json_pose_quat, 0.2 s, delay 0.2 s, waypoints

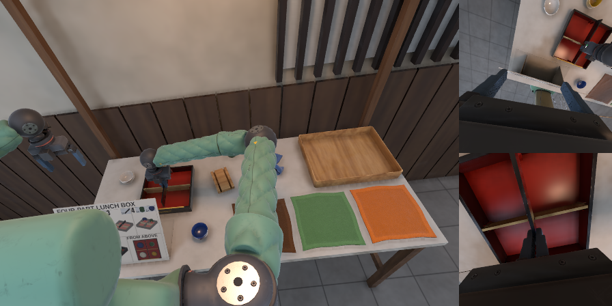R 740 59 888, 1 0 -100, -12 -99 0, 5. L 655 323 1230, 0 0 -100, 0 -100 0, 110. Base. Camera -28 -251 1878, 67 -3 -74, -16 -98 -10
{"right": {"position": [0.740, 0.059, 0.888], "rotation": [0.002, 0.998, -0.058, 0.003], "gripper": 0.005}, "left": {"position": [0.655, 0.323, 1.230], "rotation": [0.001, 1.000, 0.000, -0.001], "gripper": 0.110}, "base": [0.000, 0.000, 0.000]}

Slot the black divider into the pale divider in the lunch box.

{"right": {"position": [0.740, 0.062, 0.882], "rotation": [0.001, 0.998, -0.057, 0.004], "gripper": 0.000}, "left": {"position": [0.656, 0.322, 1.230], "rotation": [0.000, 1.000, 0.000, -0.001]}}
